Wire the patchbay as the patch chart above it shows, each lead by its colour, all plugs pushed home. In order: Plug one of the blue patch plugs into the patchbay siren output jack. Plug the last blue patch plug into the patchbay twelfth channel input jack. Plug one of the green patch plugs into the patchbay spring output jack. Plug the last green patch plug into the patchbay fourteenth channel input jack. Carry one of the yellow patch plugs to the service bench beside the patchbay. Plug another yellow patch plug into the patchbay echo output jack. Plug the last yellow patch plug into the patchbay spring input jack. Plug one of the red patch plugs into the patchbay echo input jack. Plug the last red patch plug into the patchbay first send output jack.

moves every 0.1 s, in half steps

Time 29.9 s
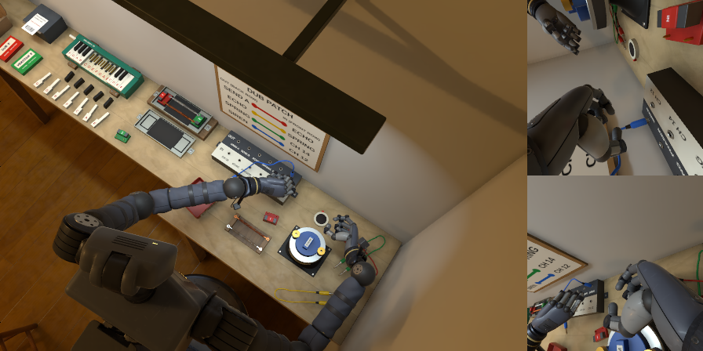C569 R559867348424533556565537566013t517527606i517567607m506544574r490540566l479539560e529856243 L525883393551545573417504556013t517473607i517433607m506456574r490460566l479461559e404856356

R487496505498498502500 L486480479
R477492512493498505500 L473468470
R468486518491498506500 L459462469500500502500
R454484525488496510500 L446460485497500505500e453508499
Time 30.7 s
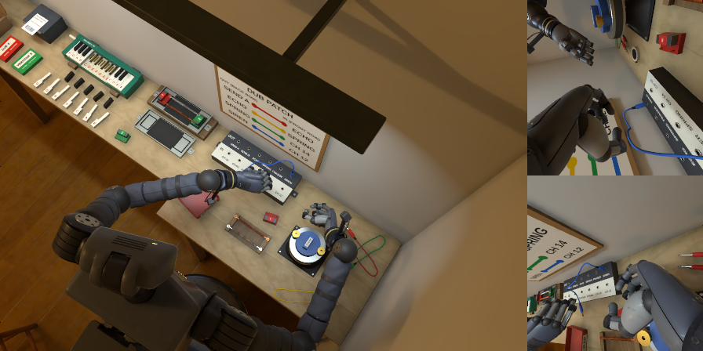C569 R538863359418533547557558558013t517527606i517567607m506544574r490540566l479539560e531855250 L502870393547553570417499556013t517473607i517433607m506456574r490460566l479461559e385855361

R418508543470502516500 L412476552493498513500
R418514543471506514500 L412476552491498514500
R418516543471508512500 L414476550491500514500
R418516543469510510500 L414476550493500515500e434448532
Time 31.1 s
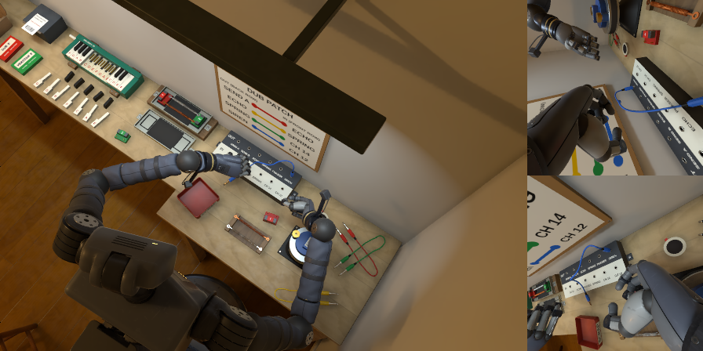C569 R520866368417535543552575541013t517527606i517567607m506544574r490540566l479539560e530857261 L483865403541562567417494556013t517473607i517433607m506456574r490460566l479461559e370845370

R418516543470510506500 L414476550493500515500e438448524
R418516543471512504500 L414476550493500515500
R418518543473516503500 L412476552491500514500
R420520541473518501500 L414478550491500513500
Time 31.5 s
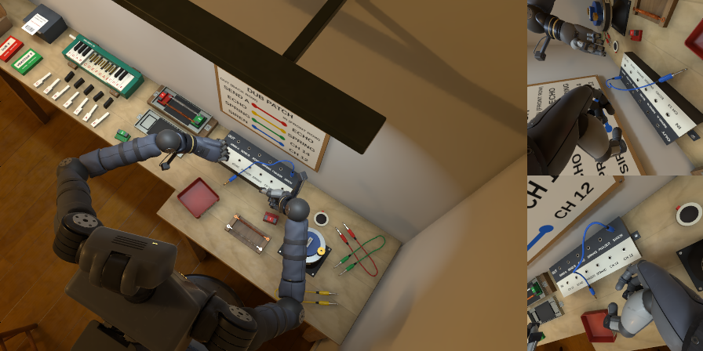C569 R503870377420541544553583519013t517527606i517567607m506544574r490540566l479539560e524858274 L464860414534569564418488556013t517473607i517433607m506456574r490460566l479461559e356833375

R421524539472518498500 L415478548493498513500
R425530536473520494500e463498560 L419478547493498513500
R432538531473524492500e481488555 L421480545493500515500
R441542529476524489500e494480552 L426480544493500513500
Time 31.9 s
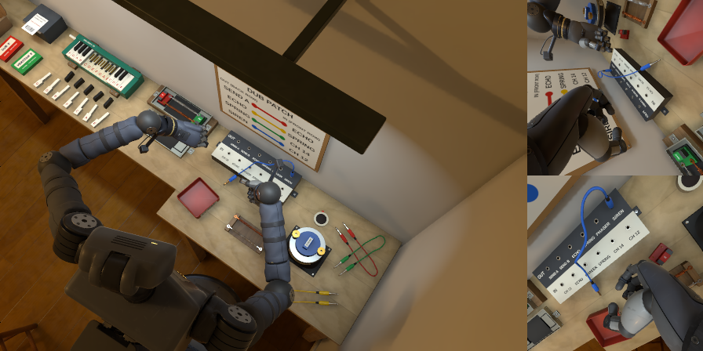C569 R488878385429554546557582493013t517527606i517567607m506544574r490540566l479539560e516857287 L446856424527575560419483557013t517473607i517433607m506456574r490460566l479461559e347823376

R445546528478524487500e493476554 L428480543493500513500
R452548523480522488500e482484547 L430482541493500513500
R460550518484520489500e468494538 L431480539494500511500
R471544512489514492500 L440484535494498509500
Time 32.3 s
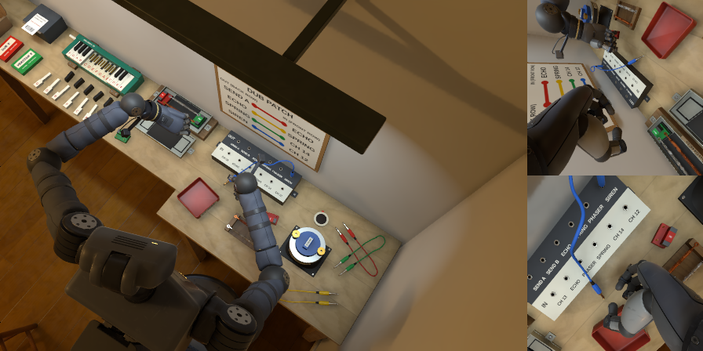C569 R479887390441565548561575475013t517527606i517567607m506544574r490540566l479539560e513854297 L433853431521580557421480558013t517473607i517433607m506456574r490460566l479461559e341817376

R482538507495508495500 L451486529496498507500
R496524501 L473492515499500506500
R500510500 L491496504
R502500500500500500500 L500500500
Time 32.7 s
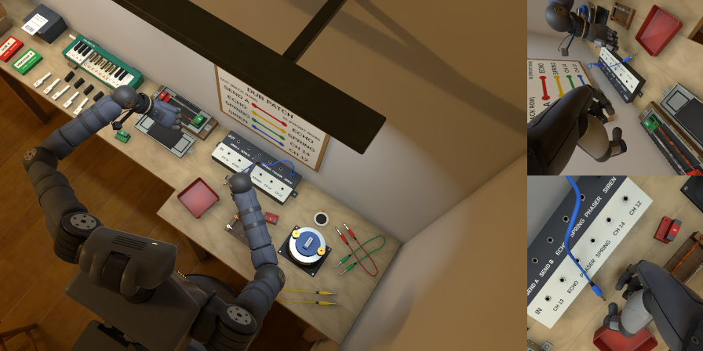C569 R477893391444567548562573471013t517527606i517567607m506544574r490540566l479539560e509855298 L426851435518581556421478558013t517473607i517433607m506456574r490460566l479461559e340814376

hold
hold
R498500500
R500504502
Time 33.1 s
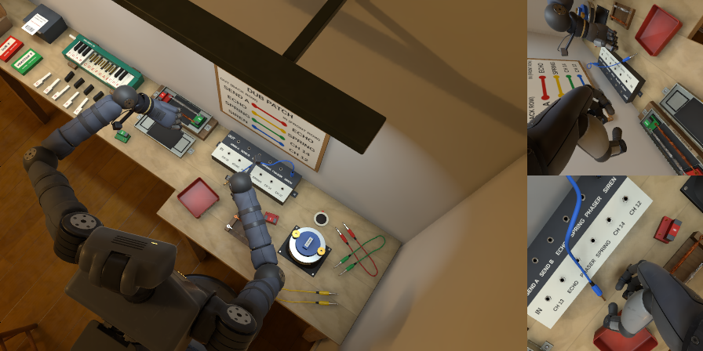C569 R477893391444567548562573471013t517527606i517567607m506544574r490540566l479539560e509855298 L426851435518581556421478558013t517473607i517433607m506456574r490460566l479461559e340814376

R498516512
R497528524500498500500
R496534532
R494536531
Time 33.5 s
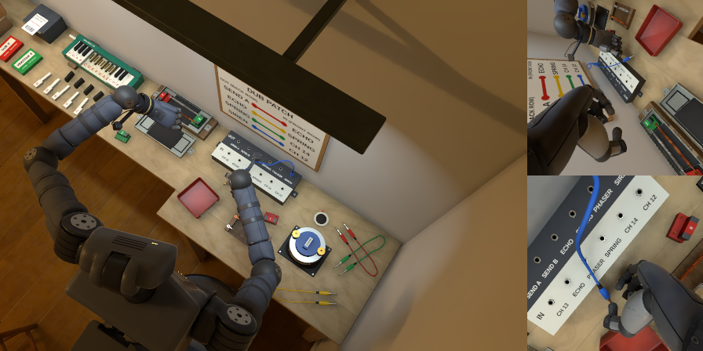C569 R476899396443567548562573471013t517527606i517567607m506544574r490540566l479539560e507853302 L426851435518581556421478558013t517473607i517433607m506456574r490460566l479461559e340814376

R495530525e491486523
R496522518e502484521
R500516512e505486515
R500512510e503490513
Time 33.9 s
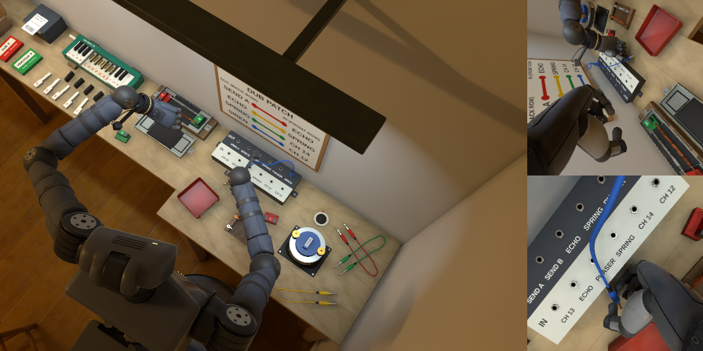C569 R475904400443567548562573472013t517527606i517567607m506544574r490540566l479539560e506851306 L426851435518581556421478558013t517473607i517433607m506456574r490460566l479461559e340814376

R498508508e504490511
R499506506e504492509
hold
R502502500
hold
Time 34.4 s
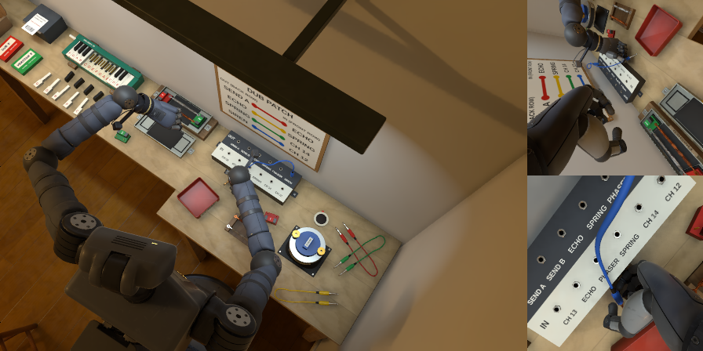C569 R475905401444567548563573471012t517527606i518566607m506544574r490540566l479539560e506849308 L426851435518581556421478558013t517473607i517433607m506456574r490460566l479461559e340814376

Ri500501501
R500500500t500505500i500496501
hold
Ri500495500
Rt500502500i501495500
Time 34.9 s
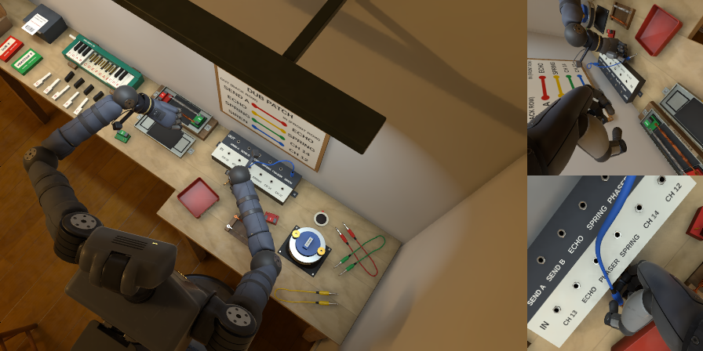C569 R475905401444567548563573471006t517532606i518562608m506544574r490540566l479539560e506849308 L426851435518581556421478558013t517473607i517433607m506456574r490460566l479461559e340814376

Ri501495500
Rt500502500i501495500
Rt500501500i500499499
Rt501505497i501494496m500500498r500500498l500500498
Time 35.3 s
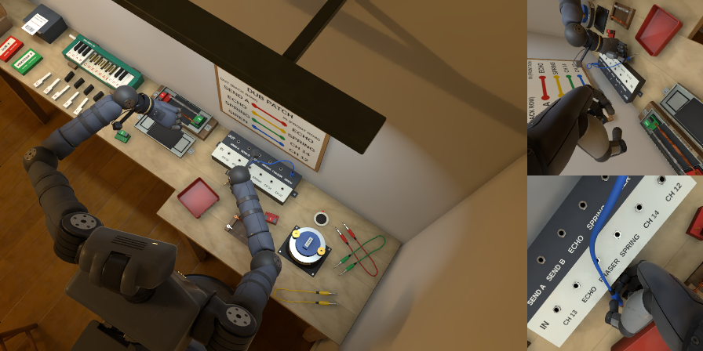C569 R475905401444567548562573471003t517533607i519558609m506544574r490540566l479539560e506849308 L426851435518581556421478558013t517473607i517433607m506456574r490460566l479461559e340814376

Rt502511493i502489492m500500497r500500497
Rt502515491i503486491m500500497l501500497
Rt501513493m500500497r500500497
Rt501514493i503485492m500500497r500500497l501501497
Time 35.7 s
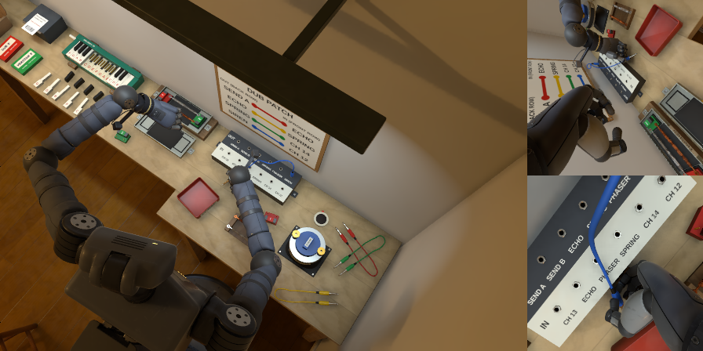C569 R475905401444567548562573472001t518535605i519557607m506544571r490540564l479539557e506849308 L426851435518581556421478558013t517473607i517433607m506456574r490460566l479461559e340814376

Rm500500497
Rm500500497r500500497l500500498
Ri503485491m500500497l500500498
R500498500m500500497r500500497l500500498
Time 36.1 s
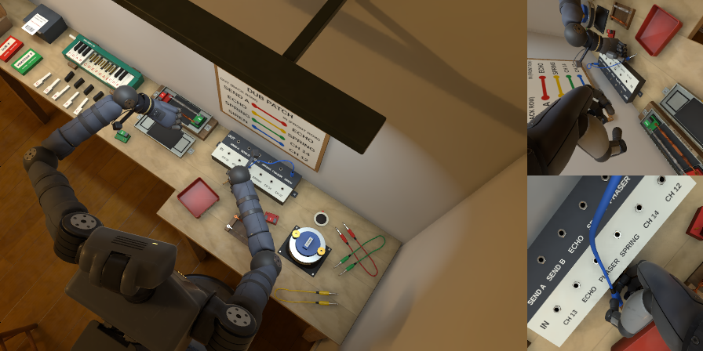C569 R475905401444567548563573472000t518535605i519557608m506544567r491540560l479540554e506849308 L426851435518581556421478558013t517473607i517433607m506456574r490460566l479461559e340814376

R500492500
R502484500m500500497r499501498l500501498
R504474499502498498500
R509468496505496495500
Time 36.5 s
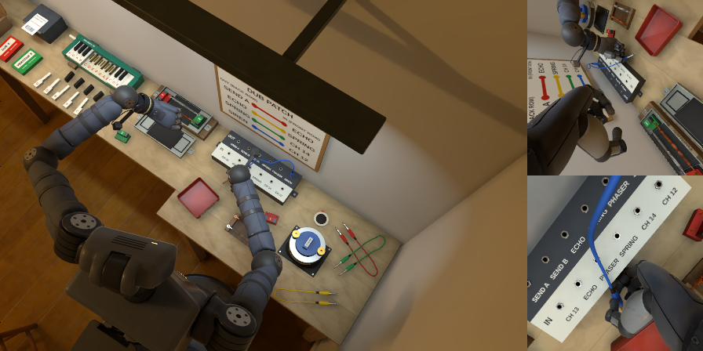C569 R476902401444567548563573472000t518535606i519557608m507544563r490541557l479541552e507849307 L426851435518581556421478558013t517473607i517433607m506456574r490460566l479461559e340814376

R520464490513496488500i503485490m500501499r500501499l500501499
R529464486520494484500
R537466479522492480500
R541468478525492477500r500502499
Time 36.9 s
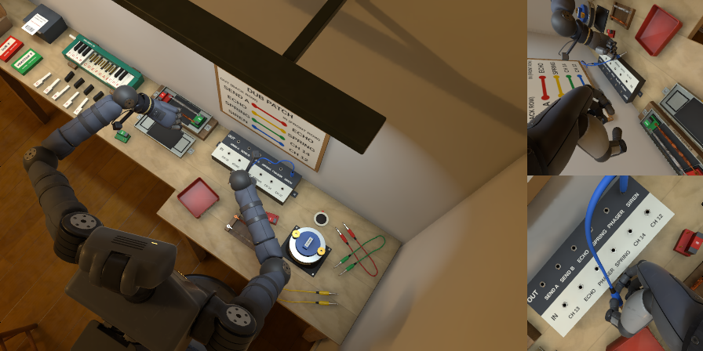C569 R480895399448567553570569482001t518535606i519557608m506545562r490541556l478542551e515850301 L426851435518581556421478558013t517473607i517433607m506456574r490460566l479461559e340814376

R546468477526494473500
R544470476526498471500e544502456
R546468477526500471500
R546468477524500470500
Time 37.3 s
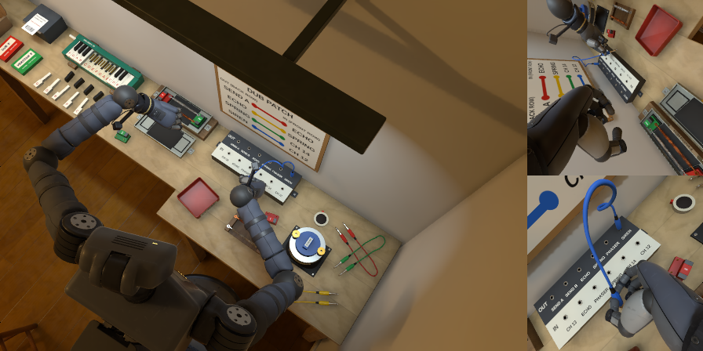C569 R492887394462565566585552498001t518535605i519557608m506545562r490543556l478542551e524851292 L426851435518581556421478558013t517473607i517433607m506456574r490460566l479461559e340814376

R546468477522500470500
R546468477521502468500
R548466477519504467500e528494473
R548466477517506467500e527490477
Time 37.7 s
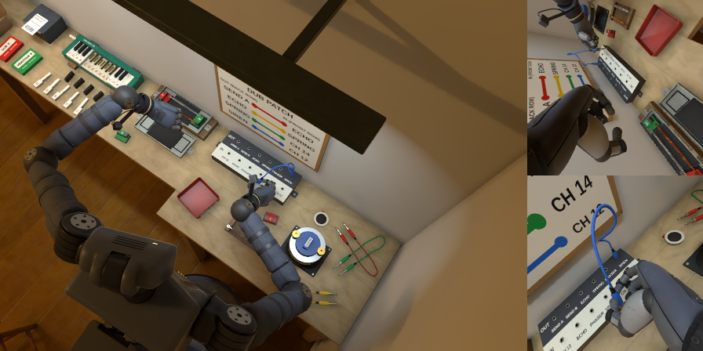C569 R502880389477561576595531503001t518535605i519557608m506545562r490543556l478542551e530851284 L426851435518581556421478558013t517473607i517433607m506456574r490460566l479461559e340814376

R547468479513506464500
R545470479511506464500
R543474480509506465500
R541486488508506469500
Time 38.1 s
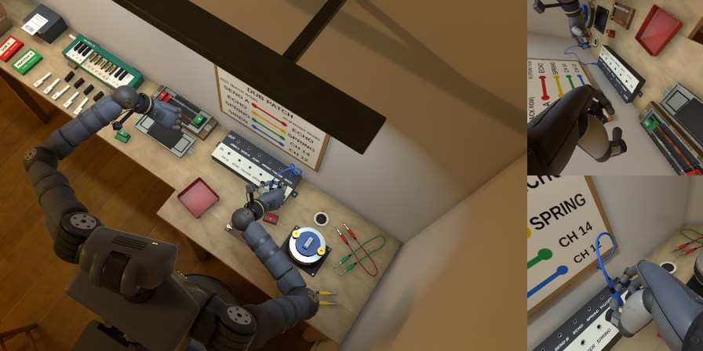C569 R513873385497558581600505501001t518535605i519557608m506545562r490543556l478542551e534849280 L426851435518581556421478558013t517473607i517433607m506456574r490460566l479461559e340814376

R535510501507504477500
R531532510503502486500e502498502
R524546521501502494500e496500509
R522546525
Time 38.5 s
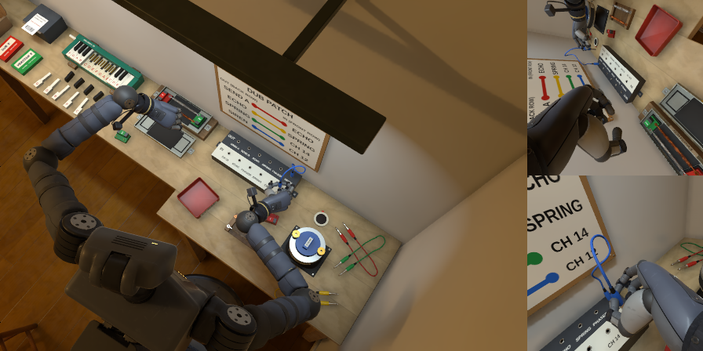C569 R520878387505555583600493499001t518535605i519557608m506545562r490543556l478542551e534849280 L426851435518581556421478558013t517473607i517433607m506456574r490460566l479461559e340814376

R514538521
R511524515
hold
R502502500
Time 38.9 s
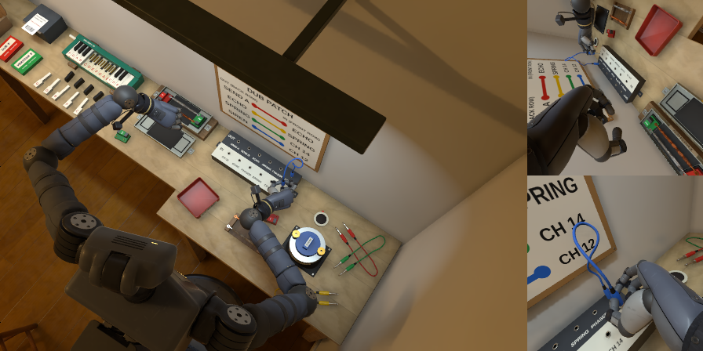C569 R523884390505555583600493498001t518535605i519557608m506545562r490543556l478542551e533850282 L426851435518581556421478558013t517473607i517433607m506456574r490460566l479461559e340814376

hold
hold
R500504500502500500500
R502508500505500503500e492510490
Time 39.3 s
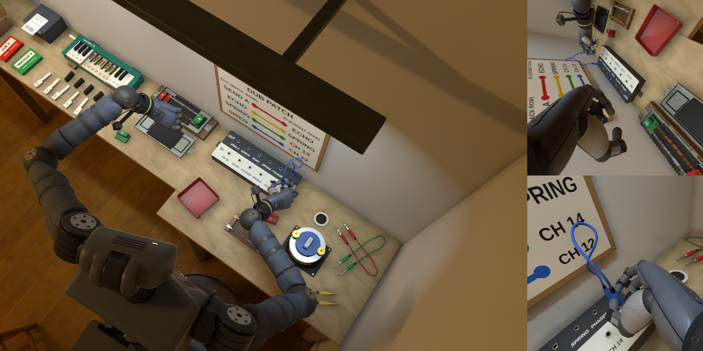C569 R523885390505554584600493498001t518535605i519557608m506545562r490543556l478542551e532850282 L426851435518581556421478558013t517473607i517433607m506456574r490460566l479461559e340814376

R502510500507500504500e486514487
R502512500505500503500e486516487
R500512500e486514489
R498510500502500500500t500513493i503484489e486514491
